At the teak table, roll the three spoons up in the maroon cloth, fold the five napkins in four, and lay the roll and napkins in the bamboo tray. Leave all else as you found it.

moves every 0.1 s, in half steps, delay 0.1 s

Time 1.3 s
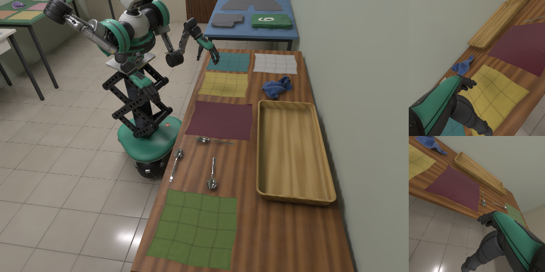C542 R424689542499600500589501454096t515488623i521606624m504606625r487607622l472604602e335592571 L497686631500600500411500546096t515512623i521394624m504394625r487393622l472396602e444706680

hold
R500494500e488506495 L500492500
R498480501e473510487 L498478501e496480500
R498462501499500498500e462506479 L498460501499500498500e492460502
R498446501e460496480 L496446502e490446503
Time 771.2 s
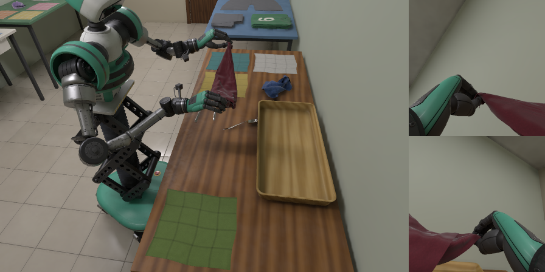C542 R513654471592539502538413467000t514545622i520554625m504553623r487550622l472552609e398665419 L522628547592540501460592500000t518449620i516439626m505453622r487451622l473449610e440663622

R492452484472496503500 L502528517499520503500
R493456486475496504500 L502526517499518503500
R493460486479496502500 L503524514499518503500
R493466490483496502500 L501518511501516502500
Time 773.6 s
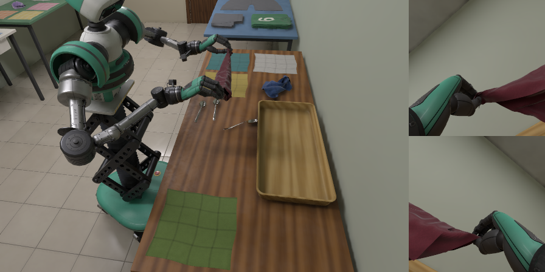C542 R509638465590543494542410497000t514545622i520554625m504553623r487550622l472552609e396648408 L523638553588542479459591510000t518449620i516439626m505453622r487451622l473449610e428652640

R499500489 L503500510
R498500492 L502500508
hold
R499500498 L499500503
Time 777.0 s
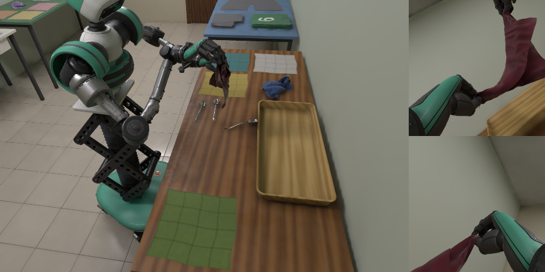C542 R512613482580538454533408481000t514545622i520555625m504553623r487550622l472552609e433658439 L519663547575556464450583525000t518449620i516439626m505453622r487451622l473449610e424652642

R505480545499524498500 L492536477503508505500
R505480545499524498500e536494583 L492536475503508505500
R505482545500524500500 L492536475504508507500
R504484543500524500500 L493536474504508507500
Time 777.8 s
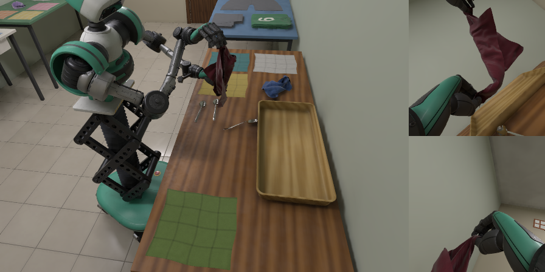C542 R514606498562538431525407472000t515545622i520555625m504553623r487550622l472552609e448651468 L516678537566563459447578534000t518449620i516439626m505453622r487451622l473449610e425659637

R503490523500514500500e518462527 L494522480503504505500
R504494516500510500500e512472519 L497516486503502505500
R501496511500506500500e507478510 L498514488505502504500m500502499
L497508490505502504500t499489494i504519493m500499500r500497500l499498500
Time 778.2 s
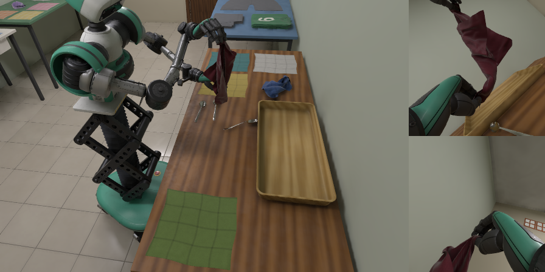C542 R514604502556537426522407470000t515545622i520555625m504553623r487550622l472552609e452644474 L515682534563566458445575536000t518449620i516439626m505453622r487451622l473449610e427660635

L498504492505500504500t498503501i504512497m500494502r500494500l499495500
L499504494503500505500t496519504i504500499m500489502r500490500l499488500
L500504496503500505500t494515504i503504498m499491503r500494500l501495500
L500504496503500505500t494520503i502497498m499487502r500491500l499492500
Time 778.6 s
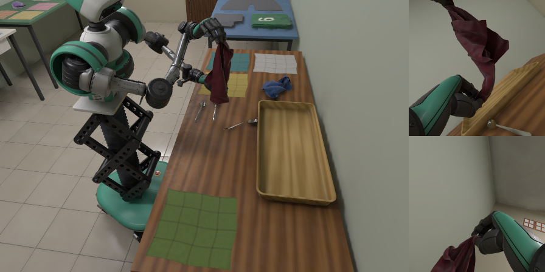C542 R514604503555538426522407470000t515545622i520555625m504553623r487550622l472552609e452643474 L515684532560569460443572538000t517458623i520442626m504445624r487444621l472441610e429659634

L499500498502500504500t498507501i501498500m500495501r500497500l500498500
R500498500 L494496505500502504500t500507500i500493500m500493500r500492500l500493500
L490492515498502505500t501500500i500497501m500499500r500497500l501496500
L484488526496504505500t501506500i500492500m500493500r500492500l501492500
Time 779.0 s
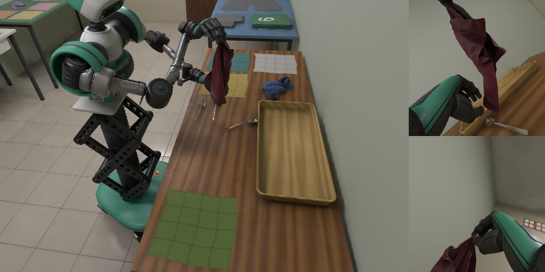C542 R514604503555538426522407470000t515545622i520555625m504553623r487550622l472552609e452643474 L514684532558571460441570539019t514470624i521437625m504437625r487437621l472435610e431658635

L478486536494504505500t501502500i500498500m500498500r500498500l500497500
L472484542492506506500t500507500i500493500m500493500r500493500l500493500
L471484540490506507500t500501500i500499500m500499500r500499500l500498500
L472486533489504506500t500507500i500493500m500494500r500494500l500493500
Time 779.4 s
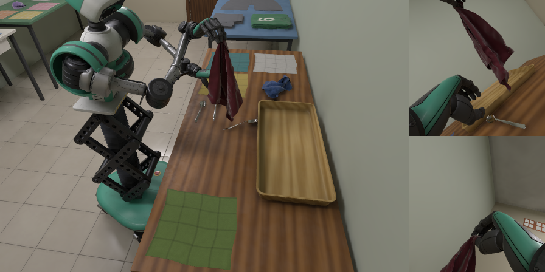C542 R514604503555538426522407470000t515545622i520555625m504553623r487550622l472552609e452643475 L510681539554571455439570538029t515475624i521431625m504431625r487431622l472429610e426651641

L474488525489502506500t500508500i500493500m500493500r500493500l500493500
L478492514487500505500m500493500
L481494507487498505500
L483494502485494506500
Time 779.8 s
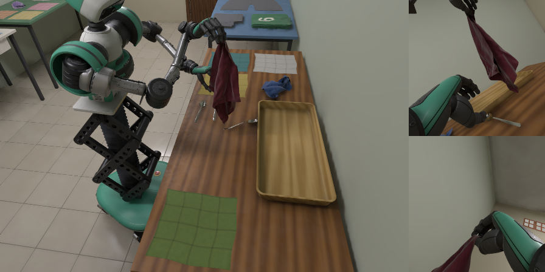C542 R514604503555538426522407470000t515545622i520555625m504553623r487550622l472552609e452643474 L505679543551569449437570533044t515482624i521424625m504424625r487424622l472421610e420647646

L483494502484492504500
L480496501482492505500e471522497
L480496501480490506500e469524496
L483496502478490505500e469524493
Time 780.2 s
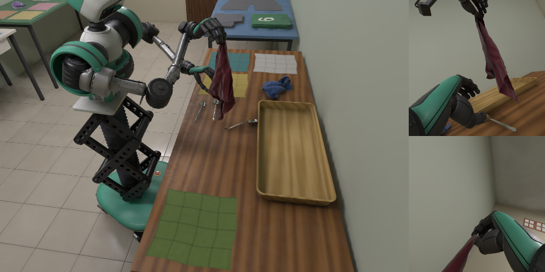C542 R514604503555538426522407470000t515545622i520555625m504553623r487550622l472552609e452643474 L501678544551565443433571521045t515483624i521424625m504423625r487423622l472421610e416649646

L482496500476488506500e469526492
L482498500474486507500e467530488
L481498499474486507500e466532486
L482498500473486505500
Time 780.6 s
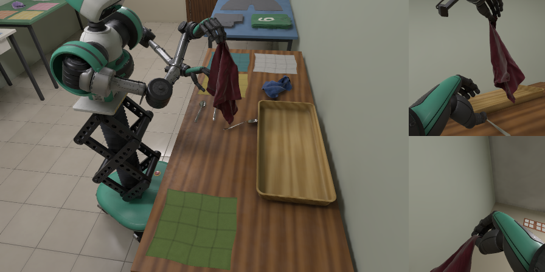C542 R514604503555538426522407470000t515545622i520555625m504553623r487550622l472552609e452643475 L498677544554557438429570503045t515483624i521424625m504423625r487423622l472421610e409654645

L482498500471484506500
L481498499471484509500
L483496498471484509500
L485498497470484507500
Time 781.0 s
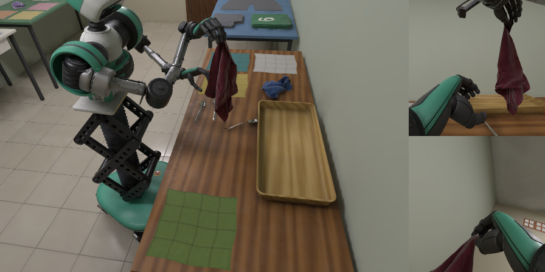C542 R514604503555538426522407470000t515545622i520555625m504553623r487550622l472552609e452643474 L494676543558547433426565482045t515483624i521424625m504423625r487423622l472421610e402661641

L485498497470484507500
L483498498470484507500
L482498496471484509500
L484500495471484509500
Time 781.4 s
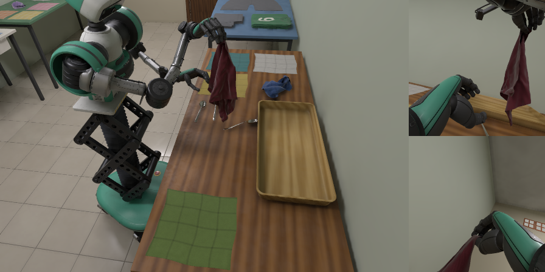C542 R514604503555538426522407470000t515545622i520555625m504553623r487550622l472552609e452643475 L491675543564535431427556461045t515483624i521424625m504423625r487423622l472421610e394667635

L486498494470484507500
L487498496470482507500
L485500497471484509500
L487500496472486508500
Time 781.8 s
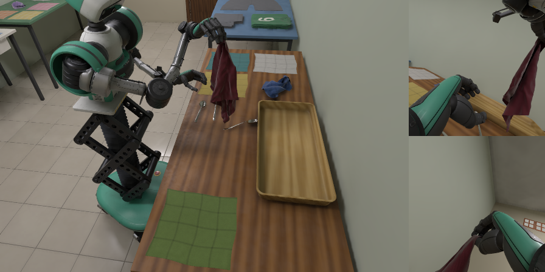C542 R514604503555538426522407470000t515545622i520555625m504553623r487550622l472552609e452643475 L488674542570525433430541442045t515483624i521424625m504423625r487423622l472421610e388673628

L487500496474486507500
L488498495474486507500
L489498497474486507500
L491498496476488506500
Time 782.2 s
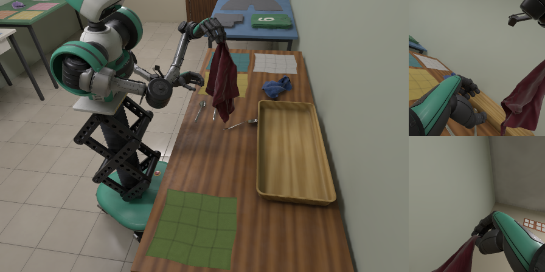C542 R514604503555538426522407470000t515545622i520555625m504553623r487550622l472552609e452643475 L486674541575516436434526429045t515483624i521424625m504423625r487423622l472421610e382677621

L491500496479488507500
L491500496480490506500
L492500497482490505500
L494500497484492504500
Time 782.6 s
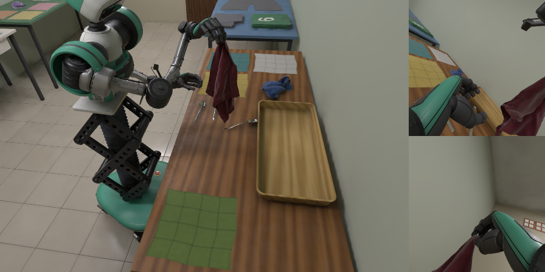C542 R514604503555538426522407470000t515545622i520555625m504553623r487550622l472552609e452643475 L484674541580510440440512421045t515483624i521424625m504423625r487423622l472421610e378679614

L495500498484492504500
L495500498488494504500
L496498497490496503500
L496498497494498501500
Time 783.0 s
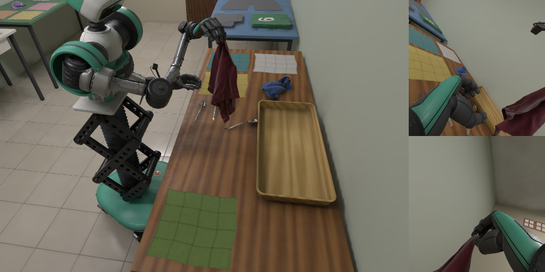C542 R514604503555538426522407470000t515545622i520555625m504553623r487550622l472552609e452643475 L484674541582507444444503417045t515483624i521424625m504423625r487423622l472421610e376680610

L499500498496498500500
L500500500
hold
hold
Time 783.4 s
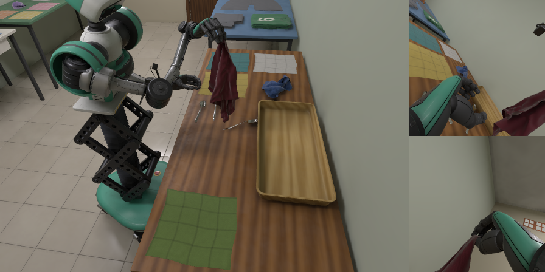C542 R514604503555538426522407470000t515545622i520555625m504553623r487550622l472552609e452643475 L483673540583505445445500417045t515483624i521424625m504423625r487423622l472421610e376681609

hold
hold
hold
hold
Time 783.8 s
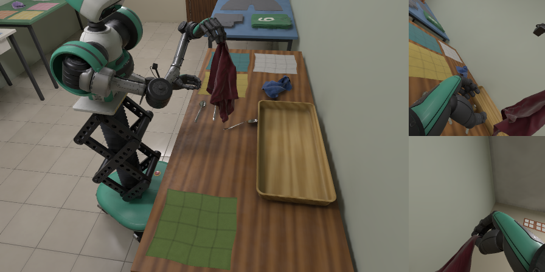C542 R514604503555538426522407470000t515545622i520555625m504553623r487550622l472552609e452643475 L483673540583505445444500417045t515483624i521424625m504423625r487423622l472421610e376681609

hold
hold
hold
hold
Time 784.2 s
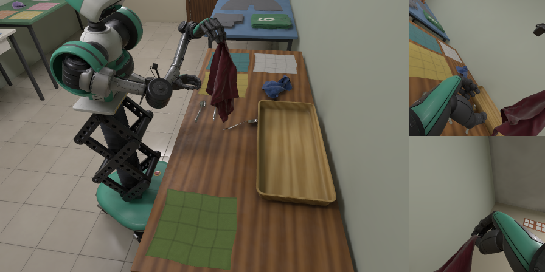C542 R514604503555538426522407470000t515545622i520555625m504553623r487550622l472552609e452643474 L483673540583505445444500417045t515483624i521424625m504423625r487423622l472421610e376681609

hold
hold
hold
hold
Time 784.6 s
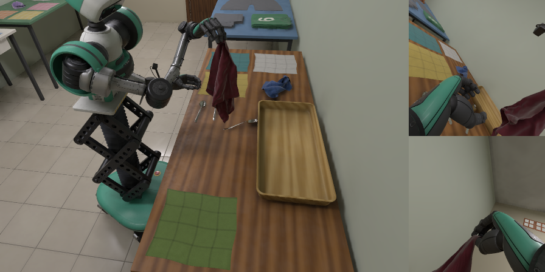C542 R514604503555538426522407470000t515545622i520555625m504553623r487550622l472552609e452643475 L483673540583505445444500417045t515483624i521424625m504423625r487423622l472421610e376681609

hold
hold
hold
hold
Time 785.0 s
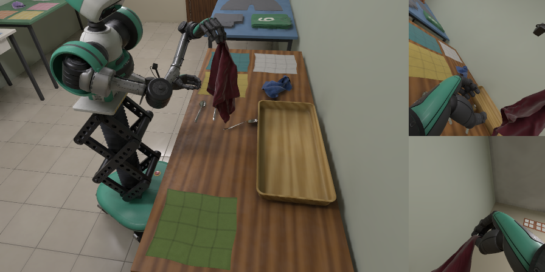C542 R514604503555538426522407470000t515545622i520555625m504553623r487550622l472552609e452643475 L483673540583505445444500417045t515483624i521424625m504423625r487423622l472421610e376681609

hold
hold
hold
hold
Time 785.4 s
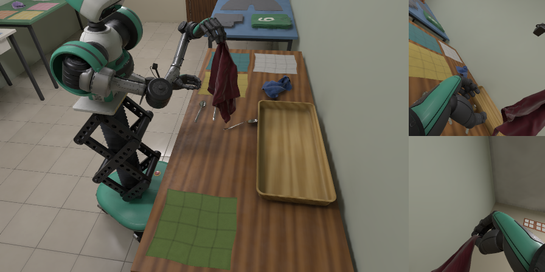C542 R514604503555538426522407470000t515545622i520555625m504553623r487550622l472552609e452643475 L483673540583505445444500417045t515483624i521424625m504423625r487423622l472421610e376681609

hold
hold
hold
hold
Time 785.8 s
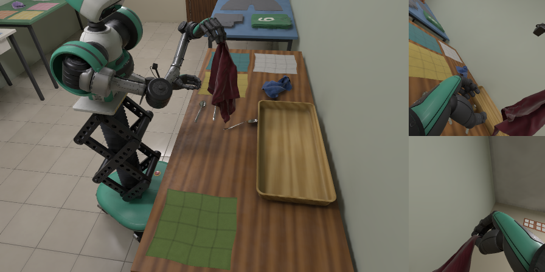C542 R514604503555538426522407470000t515545622i520555625m504553623r487550622l472552609e452643475 L483673540583505445444500417045t515483624i521424625m504423625r487423622l472421610e376681609

hold
hold
hold
hold
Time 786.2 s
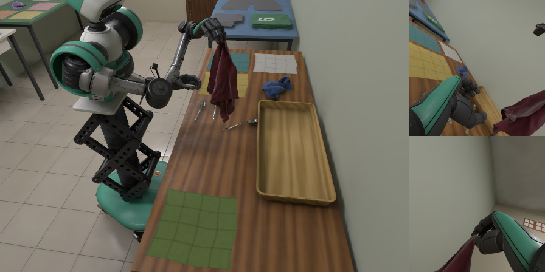C542 R514604503555538426522407470000t515545622i520555625m504553623r487550622l472552609e452643475 L483673540583505445444500417045t515483624i521424625m504423625r487423622l472421610e376681609

hold
hold
hold
hold
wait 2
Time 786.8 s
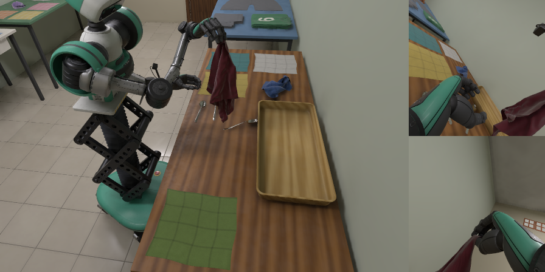C542 R514604503555538426522407470000t515545622i520555625m504553623r487550622l472552609e452643475 L483673540583505445444500417045t515483624i521424625m504423625r487423622l472421610e376681609

hold
hold
hold
hold
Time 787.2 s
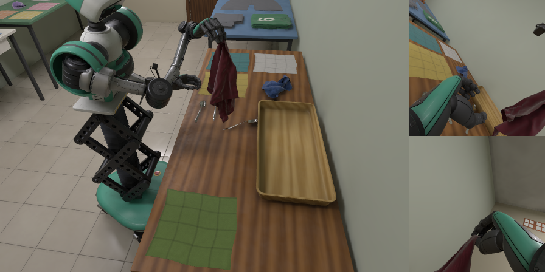C542 R514604503555538426522407470000t515545622i520555625m504553623r487550622l472552609e452643475 L483673540583505445444500417045t515483624i521424625m504423625r487423622l472421610e376681609

hold
hold
hold
hold
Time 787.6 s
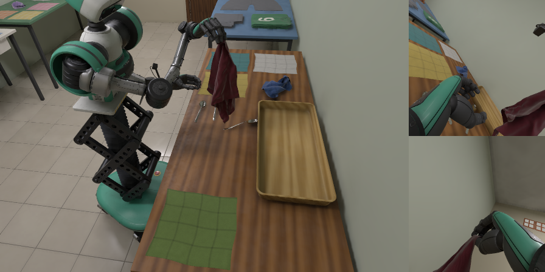C542 R514604503555538426522407470000t515545622i520555625m504553623r487550622l472552609e452643475 L483673540583505445444500417045t515483624i521424625m504423625r487423622l472421610e376681609

hold
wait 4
L500498496
L501498488499496498500t500499500
L502496478497494495500
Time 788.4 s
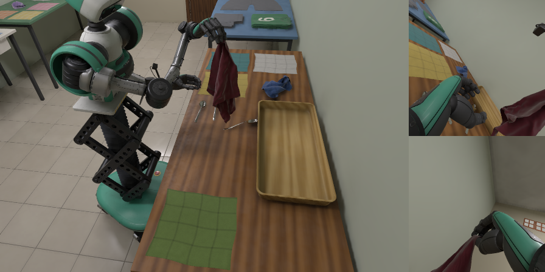C542 R514604503555538426522407470000t515545622i520555625m504553623r487550622l472552609e452643475 L483673540583505445445500417045t515483624i521424625m504423625r487423622l472421610e376681609

L502494470496492493500i500501500m500501500r500501500l500501499
L503494462496490493500
L506492459494488492500t500499500
L509492452495486491500e534524444
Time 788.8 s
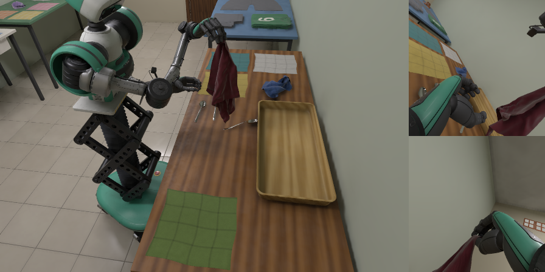C542 R514604503555538426522407470000t515545622i520555625m504553623r487550622l472552609e452643475 L484672534587500450450501413043t515482624i521424625m504424625r487424622l473422609e377684601

L510490450494486489500t500498500e552524453
L513490451494488489500t500499500m500501500e561520457
L513490452494488489500r500501500l500501500e558516456
L514490457495490491500i500501500e546510454
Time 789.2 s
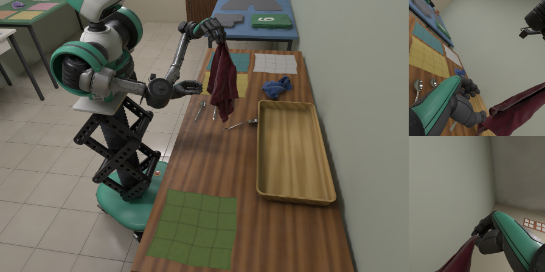C542 R514604503555538426522407470000t515545622i520555625m504553623r487550622l472552609e452643475 L487670525591492459458500409042t515481624i521425625m504425625r487424622l472422609e386689590

L514490461496492493500t500499500e531506452
L516490469498494496500e522502459
L517492477499496498500r500502500l500501500
L525492487499498498500t500495499i500502500m500502500
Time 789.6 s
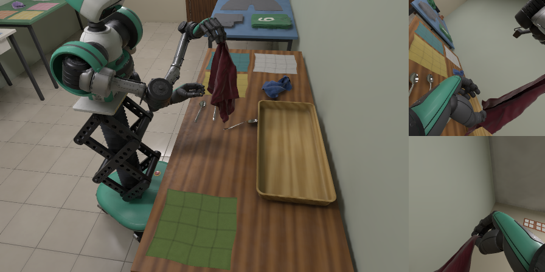C542 R514604503555538426522407470000t515545622i520555625m504553623r487550622l472552609e452643475 L490668517592487464464500407040t515480624i521426625m504425625r487425622l472423609e393690581

L529494491t500498500r500502500l500502500
R500500500 L535494493t500496500m500501500
L537494492t501492498i500505499m500502499r500502500l500502500e533500490
L537494492t500499500i500501500m500501500e537500492
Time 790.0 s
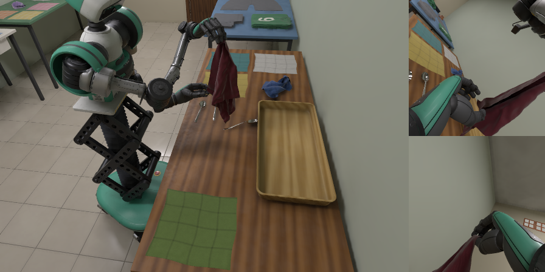C542 R514604503555538426522407470000t515545622i520555625m504553623r487550622l472552609e452643475 L496667516593486465465500406035t515477624i521427625m504427625r487427622l472425609e397690577

L535496493t500495499i500503500m500502500r500502500l500502500e531498490
L527498495t499504501i500499500m500499500e519498490
L519496497t500497500i500502500m500501500
Lt500504501i500499500m500501500
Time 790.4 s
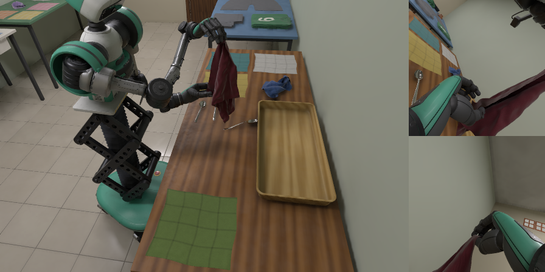C542 R514604503555538426522407470000t515545622i520555625m504553623r487550622l472552609e452643474 L502666514593486465464500407030t515474624i521430625m504428625r487429622l472427609e404690575

hold
Li500499500
Lt500499500r500502500l500503500
Lt500492499i500503500m500501500
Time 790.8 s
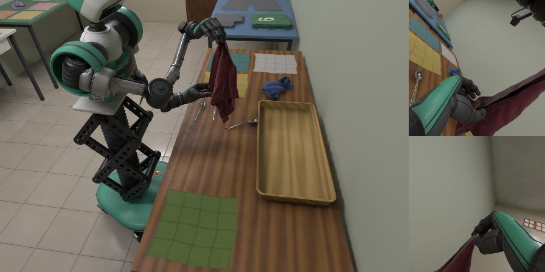C542 R514604503555538426522407470000t515545622i520555625m504553623r487550622l472552609e452643474 L503666514593486465464500407033t515477624i521429625m504429625r487429622l472427609e404690575

Lt500498500i500501500m500502500r500502500
Lt500495499i500502500m500501500
Lt501490497i499505499m500504499r500503500l500502500
Lt500500501i500503500m500504500
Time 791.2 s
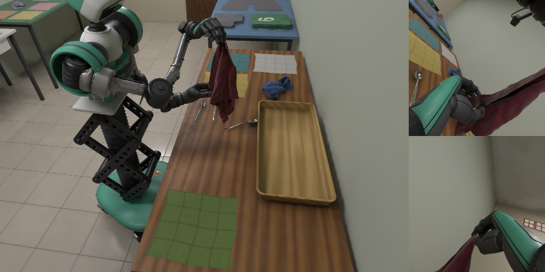C542 R514604503555538426522407470000t515545622i520555625m504553623r487550622l472552609e452643474 L503666514593486465464500407026t515471624i521431625m504431625r487431622l472430609e404690575

Lt500494499i500503500m500502500
Lt499506502i500499501m500500501
Lt499500500i500500501r500502500l500503500
Lt500494498i500504499m500502499
Lt500501500i500503500m500502500l500501500
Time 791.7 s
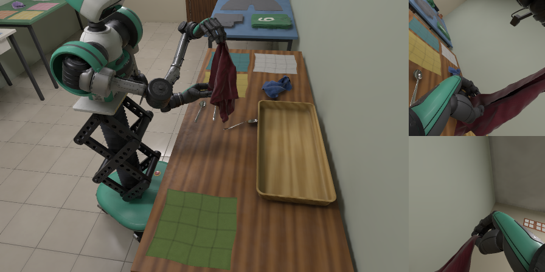C542 R514604503555538426522407470000t515545622i520555625m504553623r487550622l472552609e452643474 L503666514593486465464500407021t515469624i521434626m504433625r487434622l472432609e404690575

Lt501497499i500503499l500501500
Lt501493499i500505499m500502500r500503500l500503500
Lt500501501i500502500m500504500
Lt500497499i500503499m500502499
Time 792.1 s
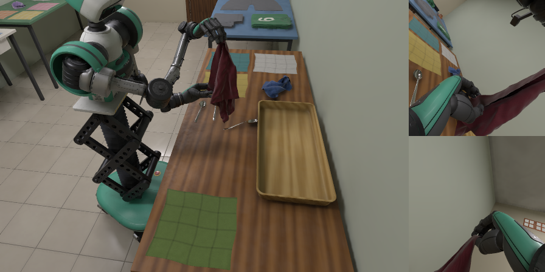C542 R514604503555538426522407470000t515545622i520555625m504553623r487550622l472552609e452643474 L503666514593486465464500407014t516465623i521438625m504435625r487436622l472434609e404690575

Lt499505502i500499501m500501501
Lt500501500m500500501r500504500l500504500
Lt500494499i500502500m500502500r500504500
Lt500500501i500501500r500501500l500501500
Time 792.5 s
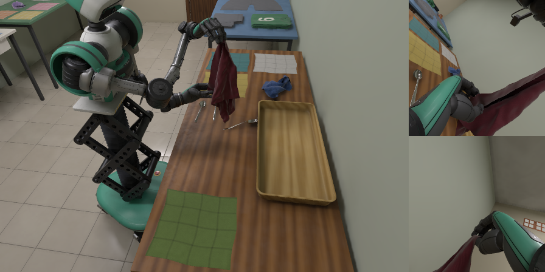C542 R514604503555538426522407470000t515545622i520555625m504553623r487550622l472552609e452643474 L503666514593486465464500407013t515466624i521439625m504437626r487439622l472437609e404690575

Lt500496499i500503499m500502499
Lt501489496i500507498m500504499r500499500
Lt500499500i500499500m500499500
Lt500496499i500501500m500501500r500504500l501504500
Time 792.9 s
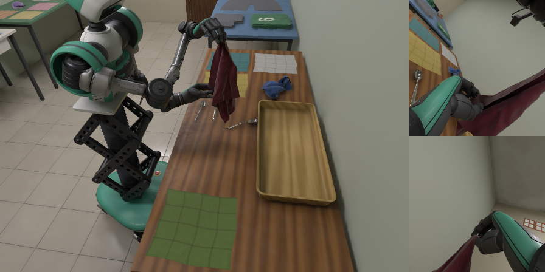C542 R514604503555538426522407470000t515545622i520555625m504553623r487550622l472552609e452643474 L503666514593486465464500407004t516460623i521443624m504440625r487440622l472439609e404690575

Lt501488496i499506498m500503499
Lt503478490i499512496m500506498
Lm500506498r500502500l500502500
Li499513495r500502500l500502500
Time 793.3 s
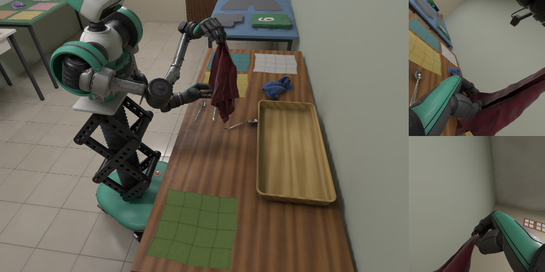C542 R514604503555538426522407470000t515545622i520555625m504553623r487550622l472552609e452643474 L503666514593486465464500407000t515456622i521443625m504443624r487444622l473442609e404690575

Lt503482491m500504499
Li500515494r500502500
Lt504482491l500501500
hold
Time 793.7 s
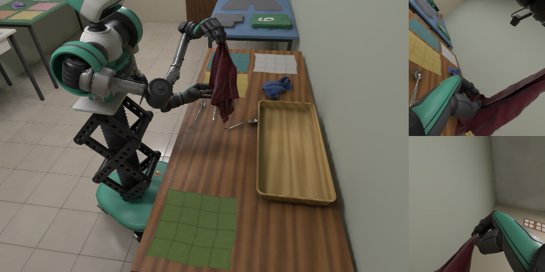C542 R514604503555538426522407470000t515545622i520555625m504553623r487550622l472552609e452643474 L503666514593486465464500407000t515454621i521442625m504445624r487446622l473444609e404690575

Lt503482491
hold
hold
Lm501504498
